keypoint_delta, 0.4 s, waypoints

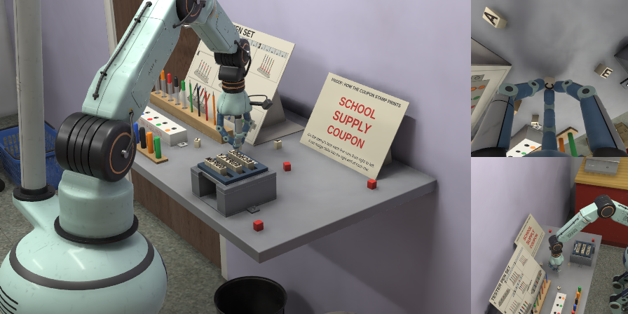R -29 825 1836, 0 100 0, -72 0 -70, 9, tips 0 -17 145, 10 10 145, -5 3 141. Base. Camera 868, -2 43 90, 100 4 0

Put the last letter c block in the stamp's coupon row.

R501435459496500475497500513t500510495i494487494m503499499 B500500500
